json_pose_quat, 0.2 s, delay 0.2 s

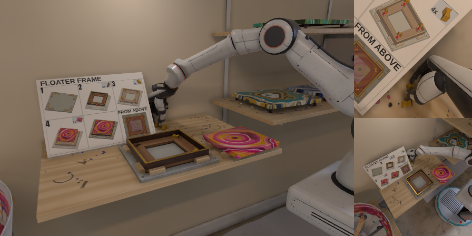R 842 240 866, 6 -1 -100, 99 12 5, 9, tips 22 45 176, 25 88 179, 6 62 106, -14 57 94, -30 55 85. Base. Camera -162 773 1240, 80 -52 -30, -55 -84 -2
{"arm": {"position": [0.842, 0.240, 0.866], "rotation": [0.023, 0.663, 0.748, 0.016], "gripper": 0.009, "thumb": [0.022, 0.045, 0.176], "index": [0.025, 0.088, 0.179], "middle": [0.006, 0.062, 0.106], "ring": [-0.014, 0.057, 0.094], "little": [-0.030, 0.055, 0.085]}, "base": [0.000, 0.000, 0.000]}

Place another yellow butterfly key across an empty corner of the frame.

{"arm": {"gripper": 0.003, "thumb": [0.021, 0.049, 0.176], "index": [0.026, 0.082, 0.178], "middle": [0.005, 0.062, 0.106], "little": [-0.030, 0.056, 0.084]}}
